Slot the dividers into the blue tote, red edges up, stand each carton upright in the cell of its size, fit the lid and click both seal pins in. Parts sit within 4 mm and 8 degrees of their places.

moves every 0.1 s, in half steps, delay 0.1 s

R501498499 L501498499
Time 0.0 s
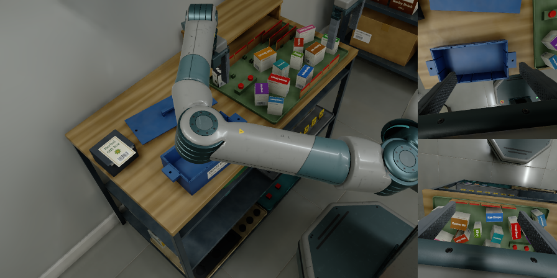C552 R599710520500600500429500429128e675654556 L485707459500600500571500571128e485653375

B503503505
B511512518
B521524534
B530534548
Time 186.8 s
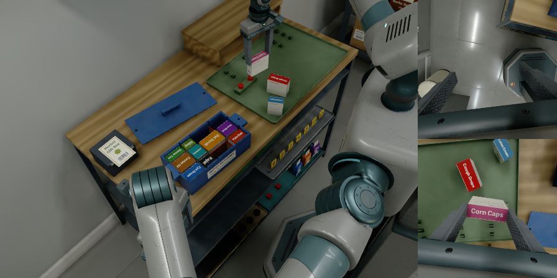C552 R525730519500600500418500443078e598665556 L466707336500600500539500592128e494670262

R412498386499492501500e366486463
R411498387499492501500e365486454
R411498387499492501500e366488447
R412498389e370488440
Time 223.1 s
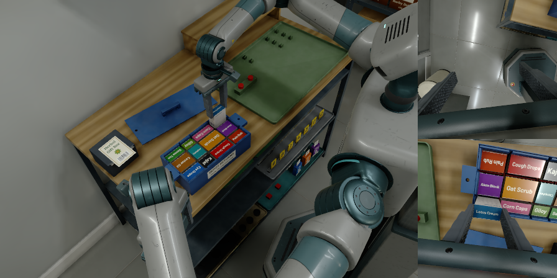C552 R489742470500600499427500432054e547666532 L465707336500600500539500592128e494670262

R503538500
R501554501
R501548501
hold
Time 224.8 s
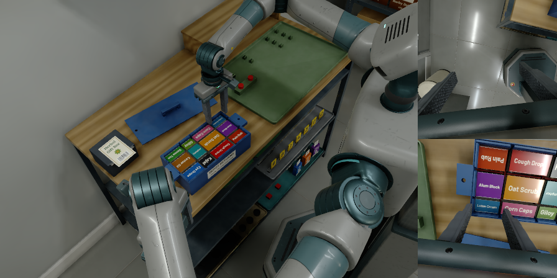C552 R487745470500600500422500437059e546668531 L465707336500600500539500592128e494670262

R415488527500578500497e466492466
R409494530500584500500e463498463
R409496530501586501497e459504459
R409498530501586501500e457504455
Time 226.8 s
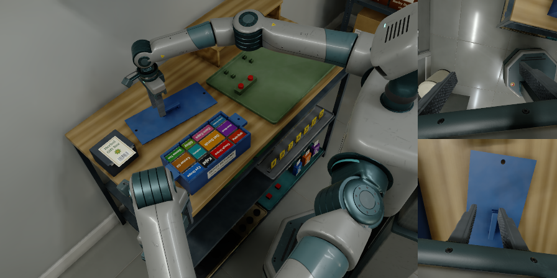C552 R434754486500600501444500583044e519678496 L465707336500600500539500592128e494670262

R536512550
R549520570499498501500
R550528573
R537542554
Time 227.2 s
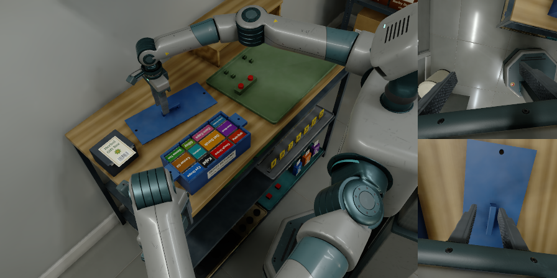C552 R439756493500600500443499582044e525678507 L465707336500600500539500592128e494670262

R522552529
R510556510
R506550503
R504536501
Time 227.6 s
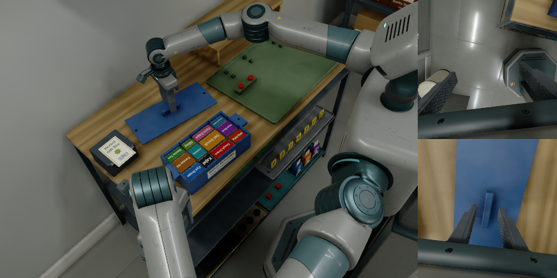C552 R442765498499600500443500582044e527683509 L465707336500600500539500592128e494670262

hold
hold
hold
R503498500500500500460
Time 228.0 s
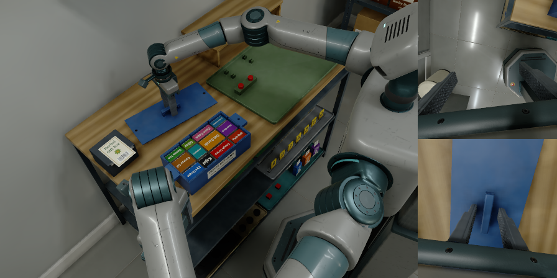C552 R443768499499600500443500582044e527685509 L465707336500600500539500592128e494670262

R503498500500500500460
R503498500500500500474
hold
R503494500
R503476500
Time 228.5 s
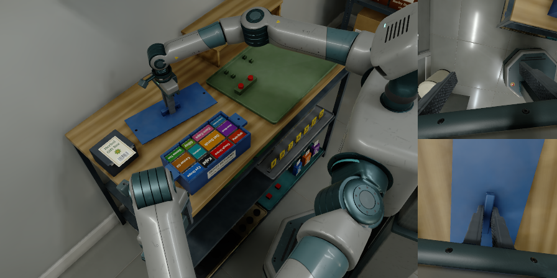C552 R443768498500600500443500582016e526685509 L465707336500600500539500592128e494670262

R503450500
R503412500
R506382500
R511366491
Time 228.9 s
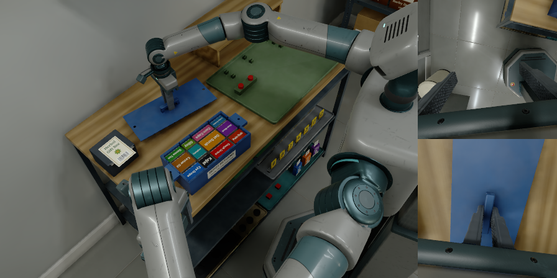C552 R443758498500600500443500582016e527679510 L465707336500600500539500592128e494670262

R520366475500498500500
R539396443500496500500
R559432413500494500500e522444520
R574466391499492499500
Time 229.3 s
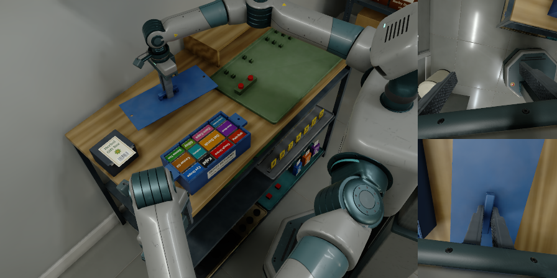C552 R447740491499600501441499581016e530667513 L465707336500600500539500592128e494670262

R579484382499492499500
R583494378499490499500
R583498378499492499500
R583498378499492499500
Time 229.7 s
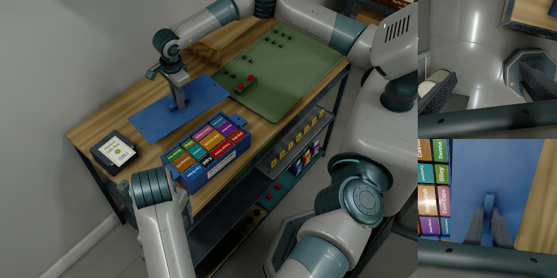C552 R460739472499600501438499578016e533662516 L465707336500600500539500592128e494670262

R583498375499492499500
R583498375499490499500
R580502378499490499500
R568512400e479494470
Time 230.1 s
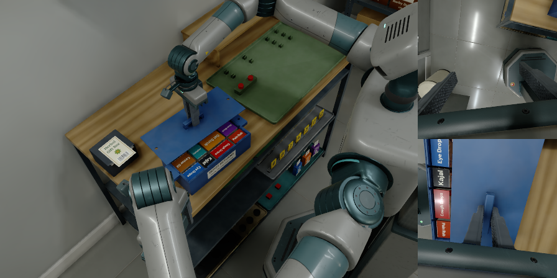C552 R472739452499600501434499575016e532660513 L465707336500600500539500592128e494670262

R551520424499494499500
R532518456
R516512480
hold
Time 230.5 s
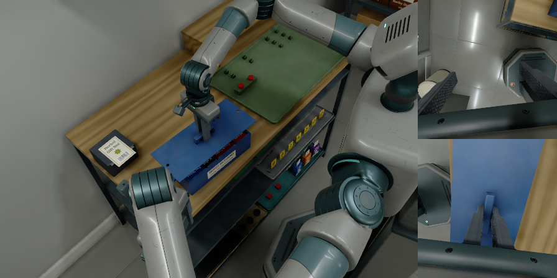C552 R479742443500600500432500573016e529660510 L465707336500600500539500592128e494670262

hold
hold
hold
R503508500
R503522500
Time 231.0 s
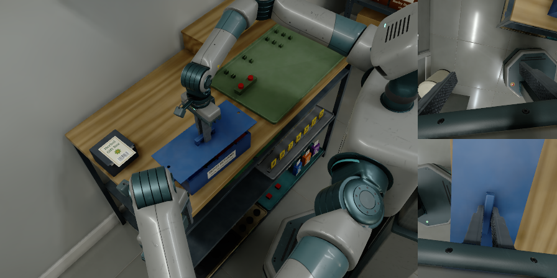C552 R479743442500600500432500573016e529661510 L465707336500600500539500592128e494670262

R503530500
R503530500
R503526500
R503520500
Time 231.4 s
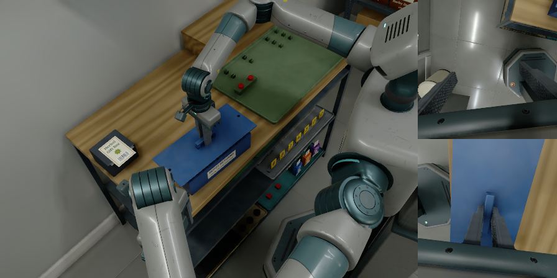C552 R479748442500600500432500573016e528664510 L465707336500600500539500592128e494670262

R501512501
hold
hold
R504498501
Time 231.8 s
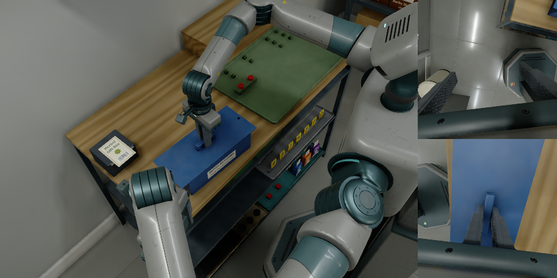C552 R479750442500600500432500573016e528665510 L465707336500600500539500592128e494670262

hold
hold
R504500501500500500520
hold
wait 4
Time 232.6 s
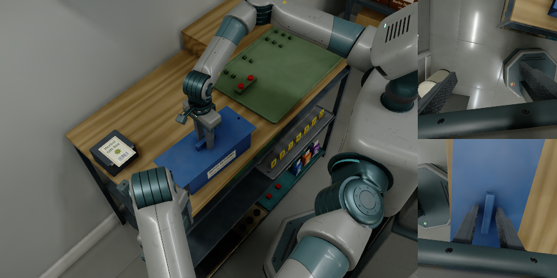C552 R479750443500600500432500573036e528665510 L465707336500600500539500592128e494670262

R503482500
R501454501
R511432521
R525426553
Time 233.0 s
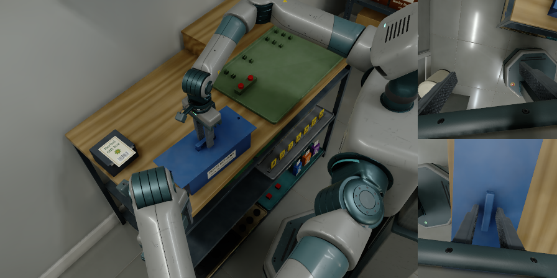C552 R479745443500600500432500573036e529662510 L465707336500600500539500592128e494670262

R540440589
R550464617
R556482631e589490593
R559494636
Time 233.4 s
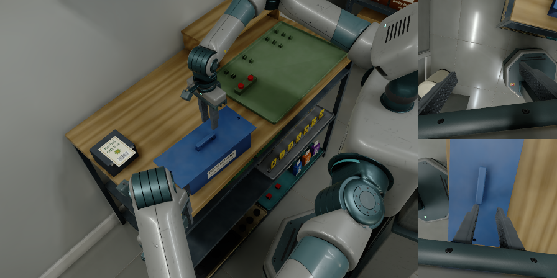C552 R485737459499600500432500573036e541658524 L466707336500600500539500592128e494670262

R562496636
R562498636
R561498638
R561498638e609510571
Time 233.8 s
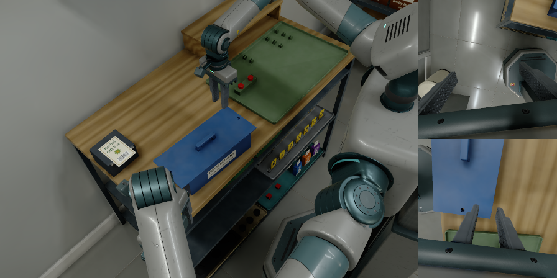C552 R495737481500600500432500573036e558659538 L465707336500600500539500592128e494670262

R561498641e610510564
R562498639e613508558
R561502638
R562508636
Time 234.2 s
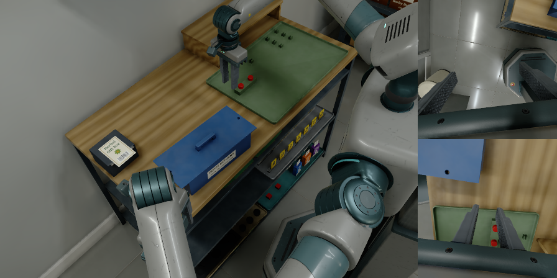C552 R504737504500600500432500573036e576661548 L465707336500600500539500592128e494670262

R556530622
R545566599
R530590568
R517596538
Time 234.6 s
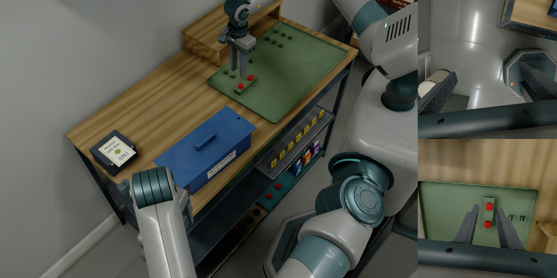C552 R511745521500600499432500573036e589667554 L466707336500600500539500592128e494670262

R509576517e502534504
R504544504e499514501
hold
hold
